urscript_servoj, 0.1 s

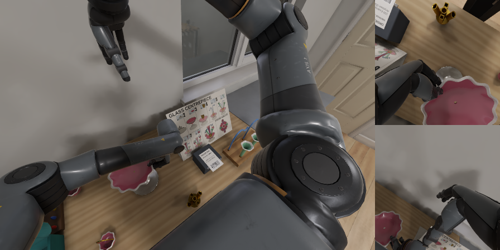R joints 98 68 -51 104 -96 99 -123, 489 -84 570, 0 0 -100, 100 0 0, 96, tips 17 -13 122, 29 106 123, 6 107 125, -18 107 121. L joints 74 9 -89 87 71 -95 -17, 434 -53 136, 27 79 -55, 26 49 83, 0, tips 17 -40 123, 24 -54 125, 6 -53 124, -13 -42 57. Torso joints 743. Base. Head -34 48. Camera 116 -44 716, 55 -37 -74, -56 -83 0
servoj([1.7038, 1.1789, -0.8828, 1.8145, -1.6729, 1.7198, -2.1433]) # right
rq_move(0) # right
set_thumb([0.017, -0.013, 0.122]) # right
set_index([0.029, 0.106, 0.123]) # right
set_middle([0.006, 0.107, 0.125]) # right
set_ring([-0.018, 0.107, 0.121]) # right
servoj([1.2924, 0.1565, -1.5601, 1.5164, 1.2310, -1.6510, -0.2999]) # left
rq_move(255) # left
set_thumb([0.017, -0.040, 0.123]) # left
set_index([0.024, -0.054, 0.125]) # left
set_middle([0.006, -0.053, 0.124]) # left
set_ring([-0.013, -0.042, 0.057]) # left
set_torso([0.743])
set_base([0.000, 0.000, 0.0000])
set_head([-0.5922, 0.8383])

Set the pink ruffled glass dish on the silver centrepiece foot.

servoj([1.7032, 1.1805, -0.8820, 1.8170, -1.6721, 1.7196, -2.1421]) # right
servoj([1.2784, 0.1387, -1.5790, 1.4911, 1.2150, -1.6378, -0.2993]) # left
set_thumb([0.022, -0.073, 0.104]) # left
set_index([0.022, -0.036, 0.115]) # left
set_middle([0.006, -0.037, 0.115]) # left
set_base([0.000, 0.000, 0.0002])
